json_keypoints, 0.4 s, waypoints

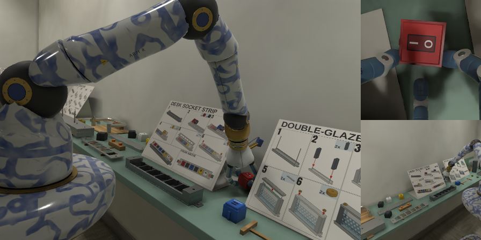R 660 -1 42, 41 16 -90, -46 -82 -35, 39, tips 0 -32 147, 26 17 146, -17 10 143. Base. Camera 68 -515 338, 53 84 -15, 85 -52 10
{"arm": {"points": [610.4, -20.3, 149.3, 673.6, 22.8, 52.2, 646.5, -25.8, 31.1], "thumb": [0.0, -32.5, 146.7], "index": [26.2, 16.9, 146.4], "middle": [-17.0, 9.6, 143.1]}, "base": [0.0, 0.0, 0.000]}

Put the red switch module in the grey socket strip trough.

{"arm": {"points": [590.4, -14.9, 155.9, 653.8, 8.7, 54.3, 625.1, -21.8, 39.0], "thumb": [0.0, -24.2, 143.8], "index": [20.3, 3.9, 142.4], "middle": [-17.5, 9.9, 142.8]}}
